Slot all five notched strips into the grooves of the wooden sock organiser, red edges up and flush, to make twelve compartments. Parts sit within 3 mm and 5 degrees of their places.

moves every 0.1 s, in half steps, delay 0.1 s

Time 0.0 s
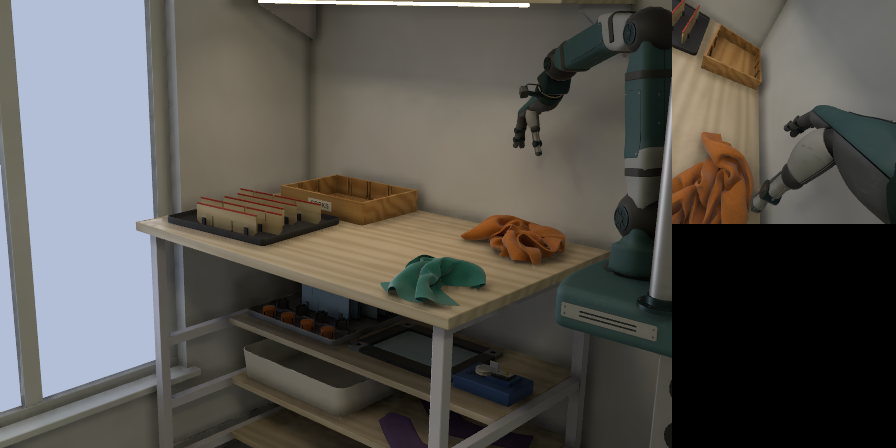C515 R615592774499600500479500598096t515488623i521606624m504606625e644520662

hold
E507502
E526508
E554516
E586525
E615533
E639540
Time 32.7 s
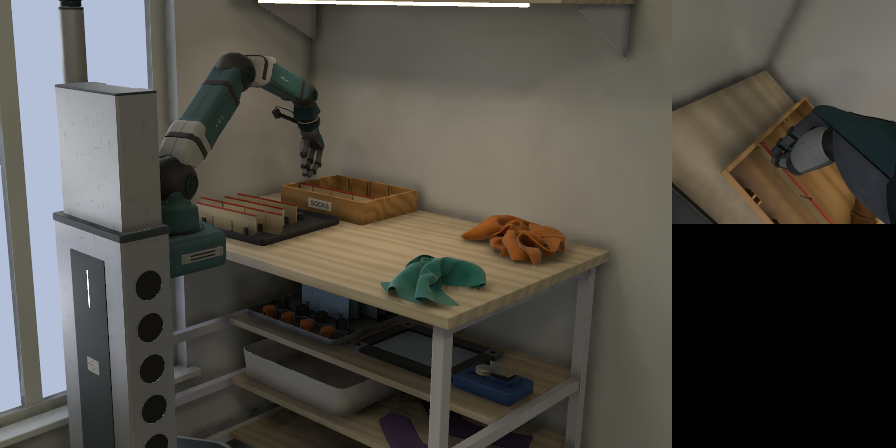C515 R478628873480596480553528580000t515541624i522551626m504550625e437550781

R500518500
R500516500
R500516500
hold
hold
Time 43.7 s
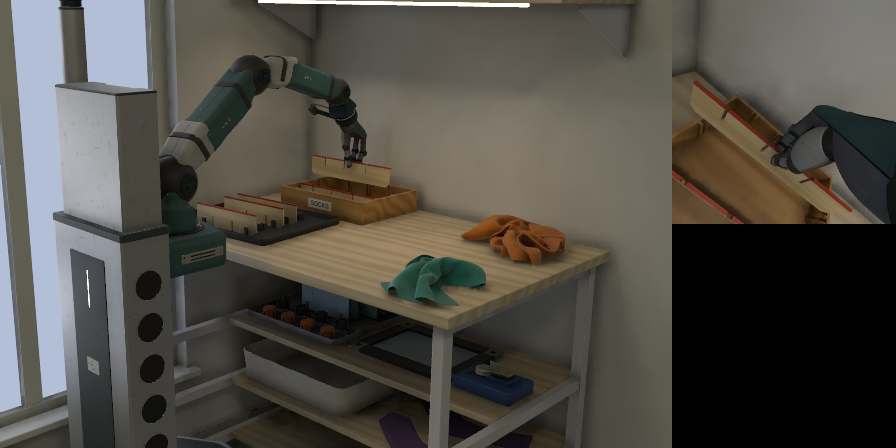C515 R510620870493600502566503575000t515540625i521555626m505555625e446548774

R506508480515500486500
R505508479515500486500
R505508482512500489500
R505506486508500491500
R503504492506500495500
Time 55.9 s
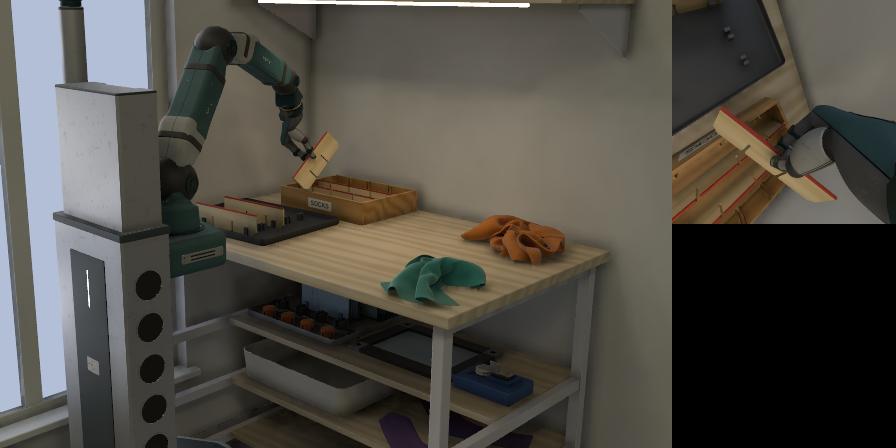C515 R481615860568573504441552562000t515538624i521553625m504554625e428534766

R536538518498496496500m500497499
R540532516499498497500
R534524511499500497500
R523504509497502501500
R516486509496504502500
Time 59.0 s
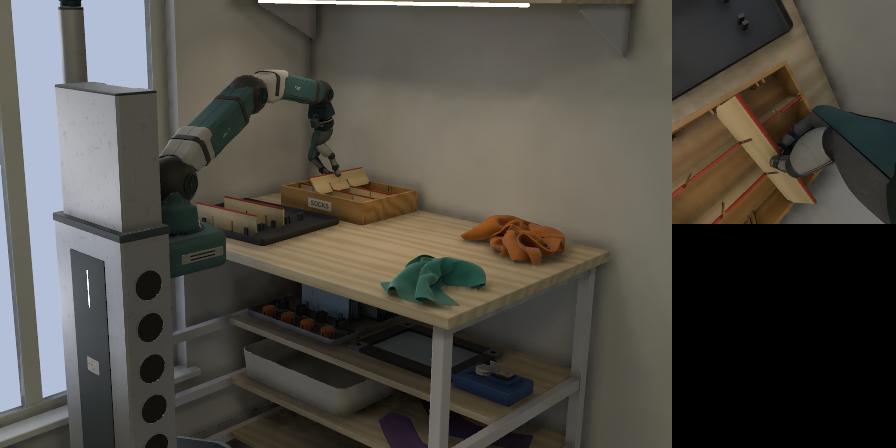C515 R498629869559579483439558554000t516537624i521552626m504552624e444564788

R507498493t500499500i500499500m500499500
R511498491t500498500i500502500m500502500
R513498487500500500500
R513498487
R512500489
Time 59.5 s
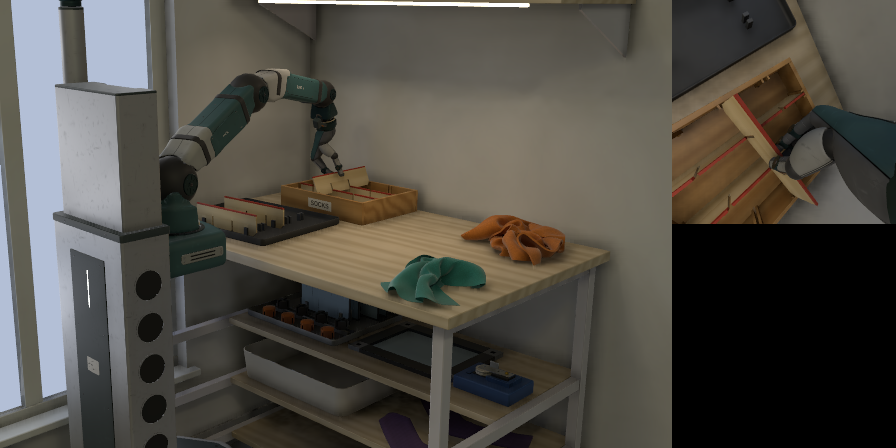C515 R501628867559579483439558554004t515535624i521554626m504554624e445563787

R511504491
R510506490500500500500
R507504493
hold
Rt500502499i500498499
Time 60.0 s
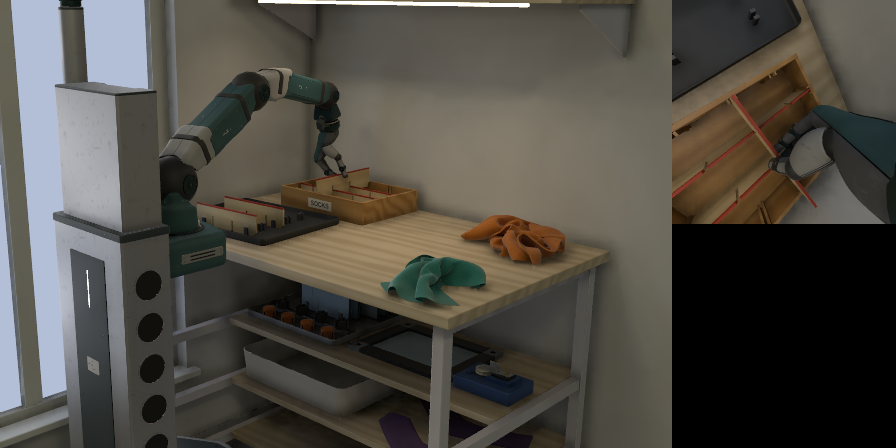C515 R503629865560578483439558554007t516534625i521556626m504554624e446561786

Rt500503499i500497499
R501502498
R501510498
R501518498i499496499
R500526500t500503499
R500530500t500504499
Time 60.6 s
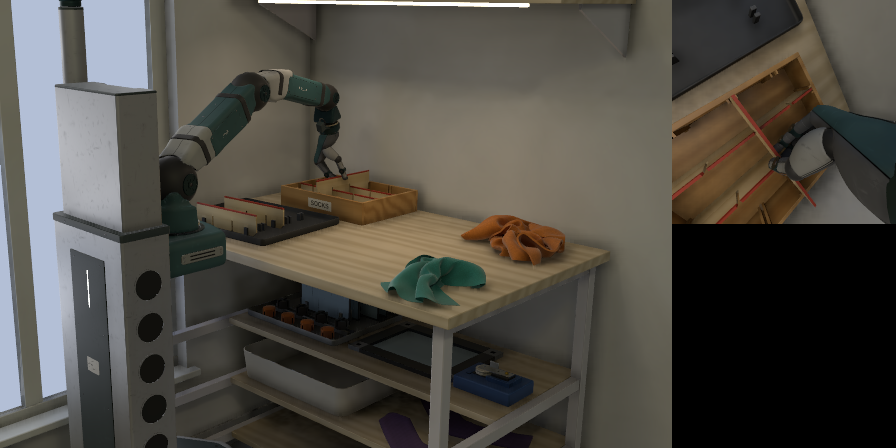C515 R503631865560578482439558554006t516534624i521556626m504554624e446562786

R501530498i500496499
R501526498t500497500i500506499m500508501
R501516498t500494500i500510499m500510501
Rt499493499i500512498
R500500500t499495500i501508500m500505500
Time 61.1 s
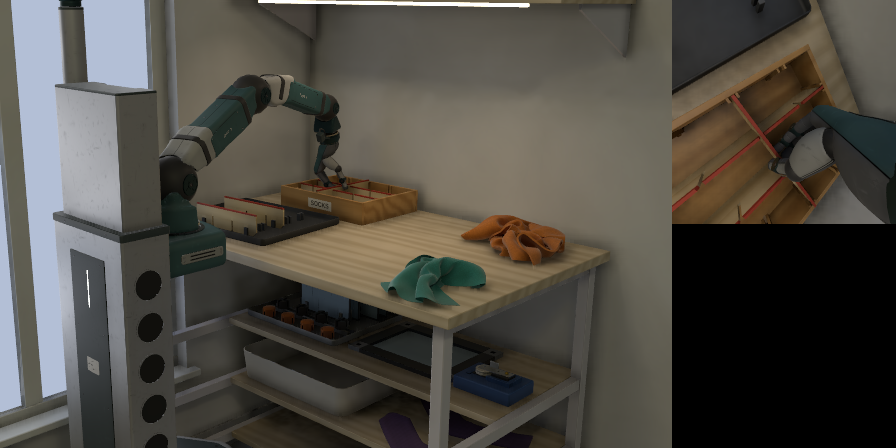C515 R503638865560578482439558554013t515532624i520559625m504560625e446563787

Rt500499500i501502500
Ri500499501
hold
hold
R500476500t500502500
R498452499500502500500m500499500
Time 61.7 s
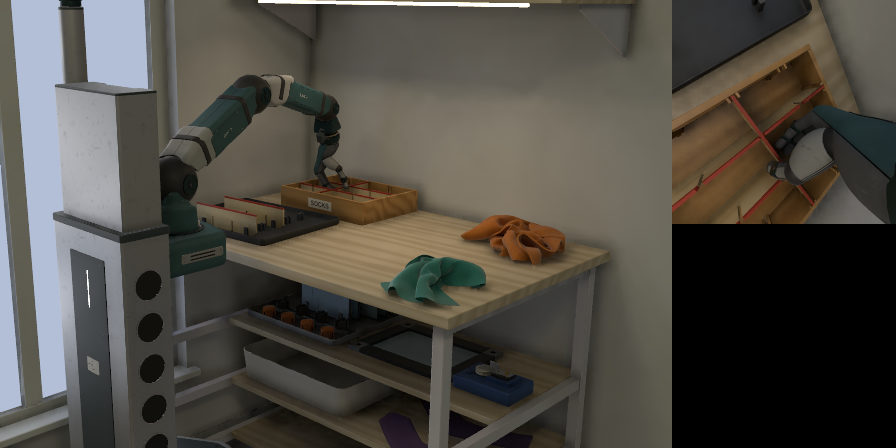C515 R503638865560578482439558554022t515528624i521565625m504565625e446563787

R490432490502510501500t500501500i500499500
R476430479506520502500t500501500i500498500
R459450464511532502500t500499500i501500500
R445476453515542506500t500502500i500499500
R435496446519552508500t500499500
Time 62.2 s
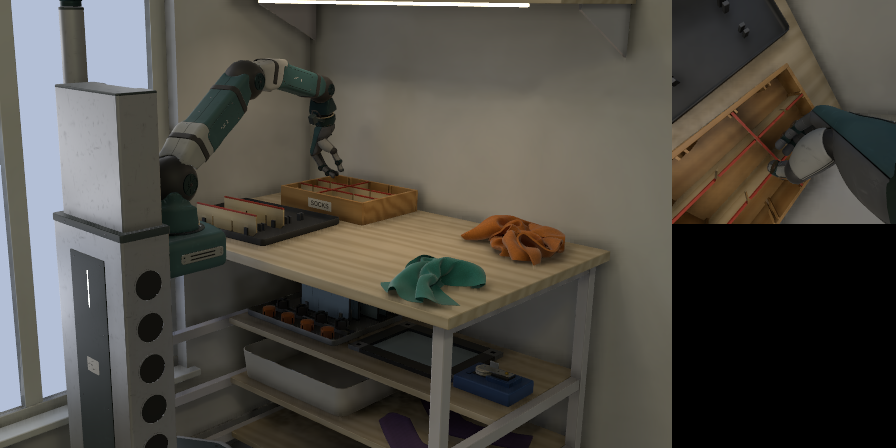C515 R498624861556580478446555564020t515530624i521564625m504564625e442552781

R429502441520556509500t500502500i500498500
R422502434523560513500m500499500
R418502429524562514500
R416504425526564518500t500499500i500501500
R414506424528564519500t500499500i500501500
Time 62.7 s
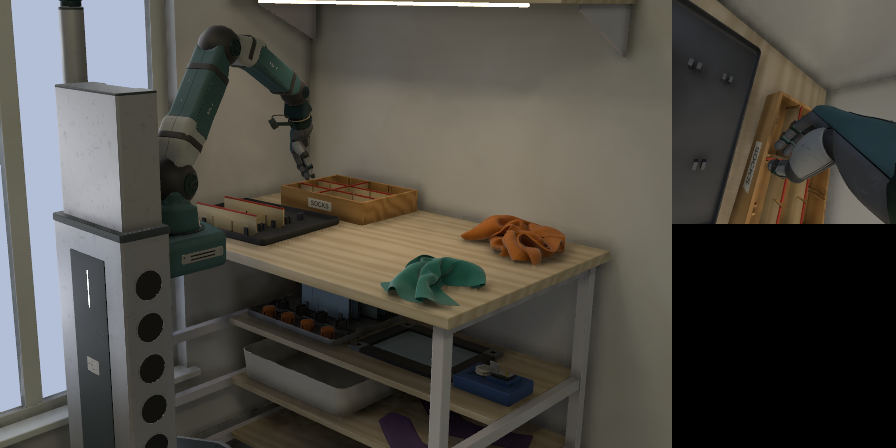C515 R476624842532591472488533594017t515531624i521562625m504563625e427529757

R414506424529564522500
R416506425529562525500
R417506423528560526500
R422506427528554526500
R438504443523544523500
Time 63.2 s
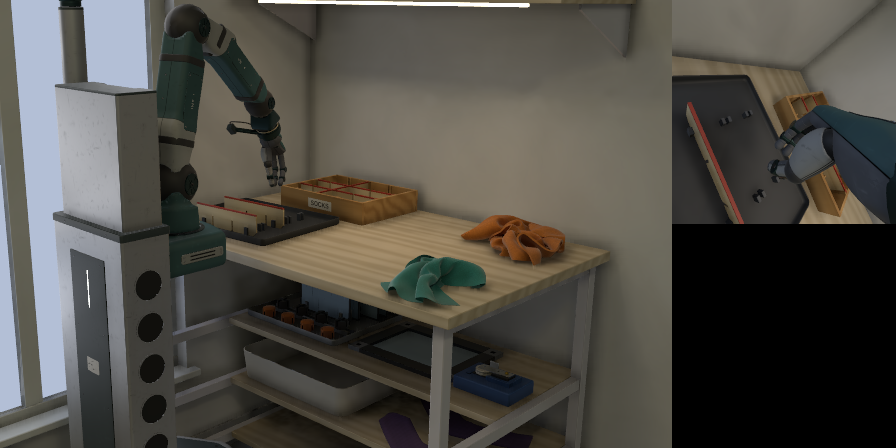C515 R456625825503599487534512593018t515530624i521563625m504563625e416521737

R457504461515530517500
R476504481506514509500
R492502494502504504500
hold
hold
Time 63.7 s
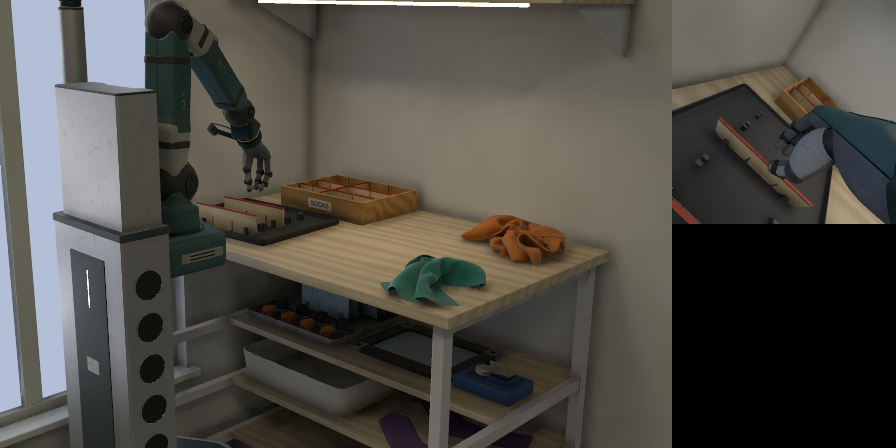C515 R445626816489599501554505584018t515530624i521563625m504563625e410519725

R502514501
R503532499
R504542501500502500500
R503544499t500504500i500495500m500496500
R501538498
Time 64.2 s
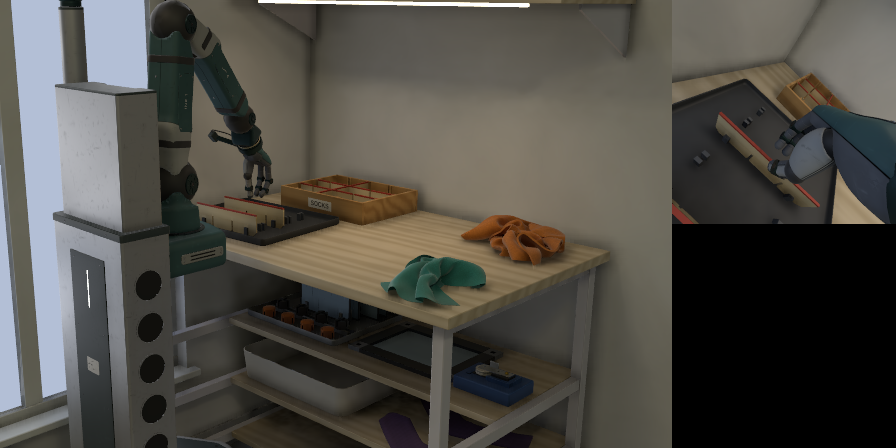C515 R446632816489599501554506584018t515530624i521563625m504563625e411520730

R501530498i500495500m500495500
R500518500t500504500i500495500m500495500
Ri500495500m500495500
Rt500503500i500495500m500495500
Rt500504500i500494500m500495500
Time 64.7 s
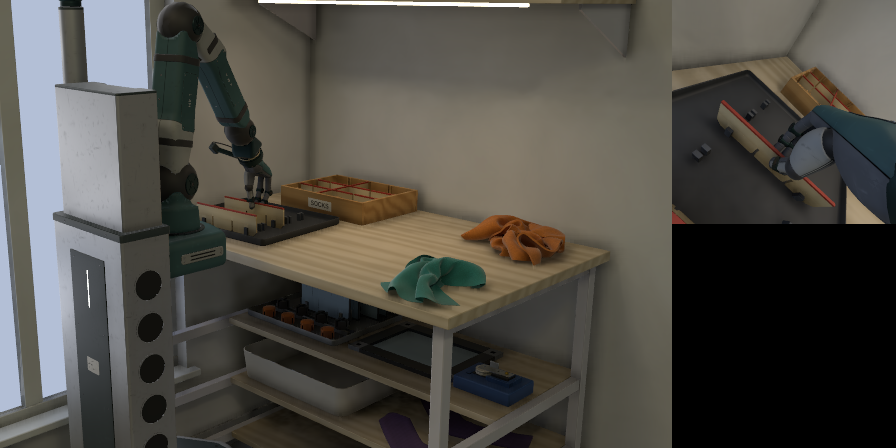C515 R446638816489599501554506584005t515536624i521555626m504556625e414520735

Rm500496500
Rt500503499i500497498m500500499
R500498500t500507497i499495497m500500499
R500486500t501509497i499495497m500500499
R500470500t501507498
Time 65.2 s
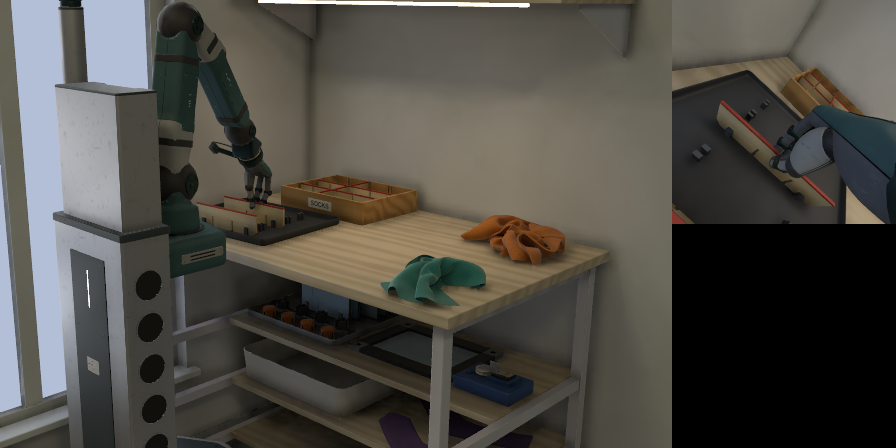C515 R446638816489599501554506584001t515537624i521553626m504553625e414520735

R500458500m500498499
R500450500t500506498
R500442500t500505498
R500436500
R500444500t501505499i500495499
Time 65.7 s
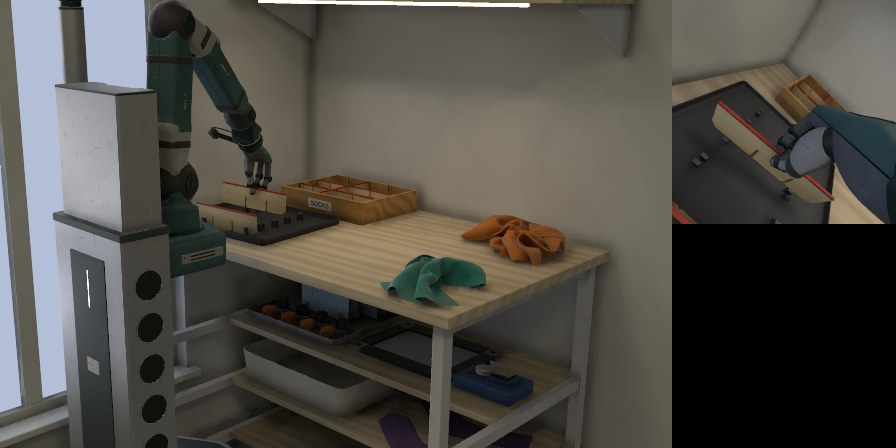C515 R446625816489599501554505584000t515538624i521553625m504553625e409519724

R500462500i500496499
R500480500
hold
hold
hold
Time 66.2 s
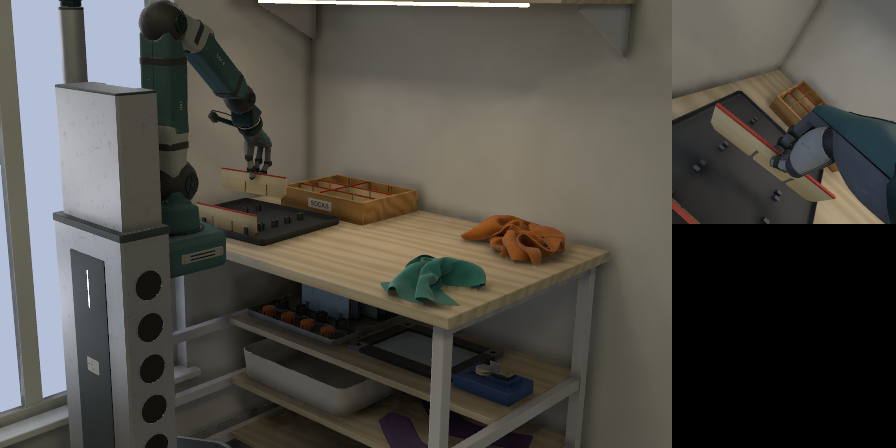C515 R446618816489599501554506584000t515537624i521553626m504553625e407519721

R516496516497512508500
R532490534497526515500
R552492555497542525500
R566496567496554531500
R574500575496562534500
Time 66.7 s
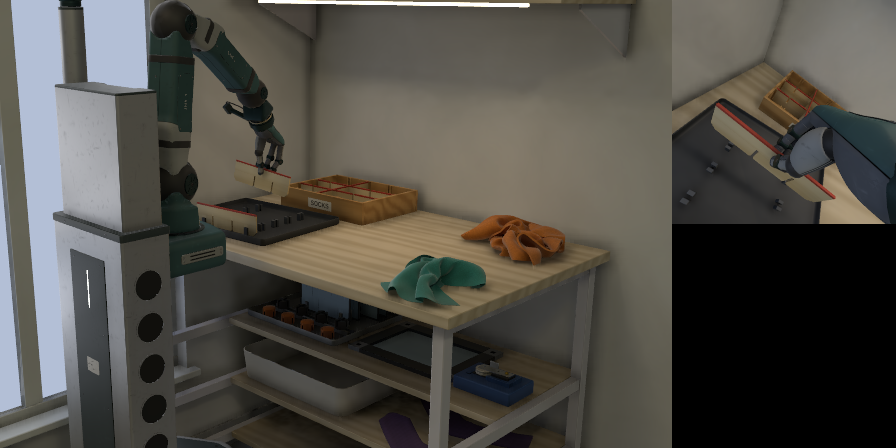C515 R453617824475597503570516569000t515537624i521553626m504553625e411520729

R577500575497564532500
R576500574496564531500
R576502574497566529500
R574506575495568528500
R574506573495568525500
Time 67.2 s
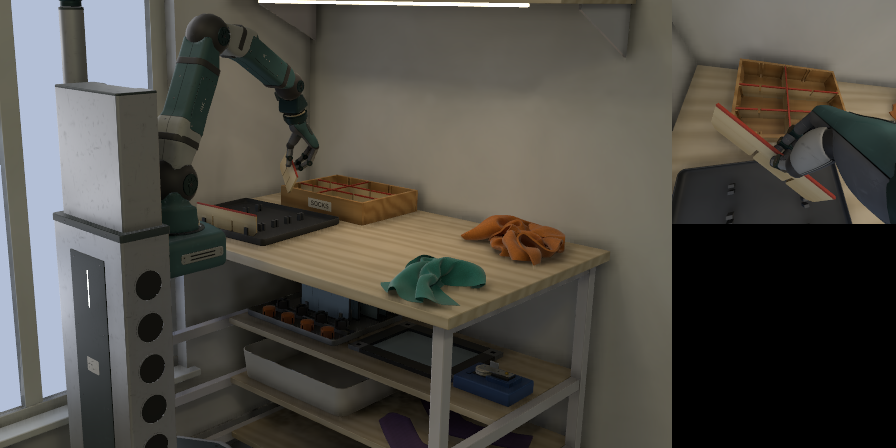C515 R473617847453586523588545514000t515538624i521553626m504553625e429529757

R571508573495568525500
R567508572494566523500
R561508566494560520500
R556508560494556515500
R545510551494548513500
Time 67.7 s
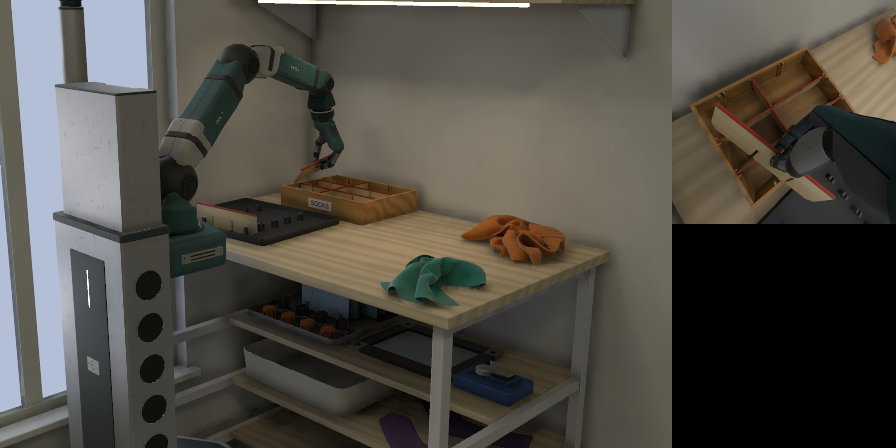C515 R490619866456579543571560463000t515537624i521553626m504553625e443549777

R537514542494538508500
R522524527497524505500
R511530515499512502500
R504520505
R502508501
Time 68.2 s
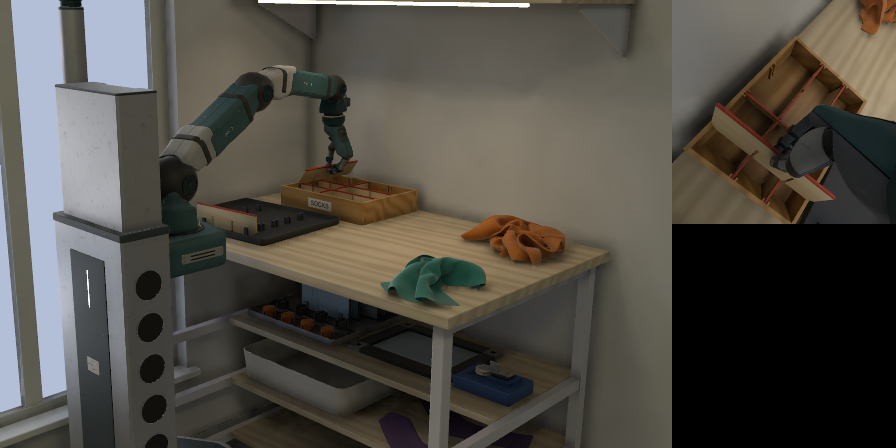C515 R496625873462578549559562447000t515538624i521553626m504553625e448562785

hold
hold
R501506498
R502514497
R502516497
R501514498
